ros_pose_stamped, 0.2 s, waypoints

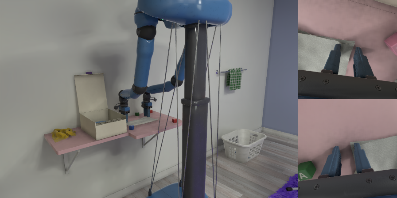R 518 -92 20, -1 0 -100, -100 -5 1, 30. L 503 149 21, -1 0 -100, 100 5 -1, 30. Base. Camera -946 1002 556, 78 -59 -21, -61 -79 -1
right_pose: {position: {x: 0.5175, y: -0.0924, z: 0.0202}, orientation: {x: 0.723, y: -0.691, z: -0.003, w: 0.002}}
right_gripper: {position: 0.0299}
left_pose: {position: {x: 0.5034, y: 0.1489, z: 0.0208}, orientation: {x: -0.689, y: -0.725, z: 0.003, w: 0.003}}
left_gripper: {position: 0.0298}
base: {forward: 0.0000, left: 0.0000, turn_left: 0.000}

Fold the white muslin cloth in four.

right_pose: {position: {x: 0.5207, y: -0.0921, z: 0.0202}, orientation: {x: 0.723, y: -0.691, z: -0.002, w: 0.001}}
left_pose: {position: {x: 0.5082, y: 0.1491, z: 0.0211}, orientation: {x: -0.689, y: -0.725, z: 0.001, w: 0.001}}
base: {forward: 0.0000, left: -0.0001, turn_left: 0.000}
